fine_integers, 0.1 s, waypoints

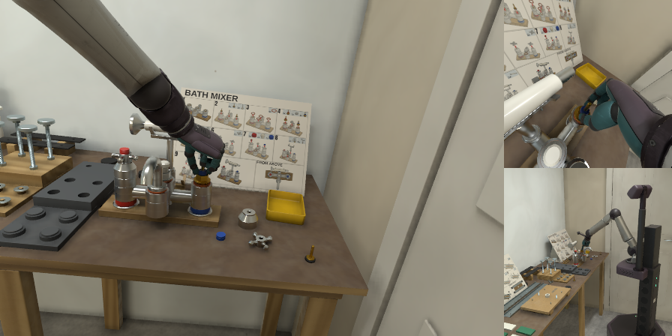R 641 -11 131, 27 14 -95, 55 -83 3, 6, tips 17 31 125, 16 61 125, 7 44 66, -9 40 58, -21 40 53. Base. Camera 35 -284 407, 90 23 -36, 29 -95 12
64130,-1123,13076,-29133,-8858,-4678,613,1666,3109,12475,1599,6075,12498,689,4371,6561,-947,4045,5825,-2123,3997,5284,0,0,0

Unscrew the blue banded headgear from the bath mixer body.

64311,-1320,13018,-24906,-16222,-4233,0,1611,4962,11873,1793,4679,12048,685,4366,6454,-1045,4140,5722,-2138,4140,5133,-12,-73,-2
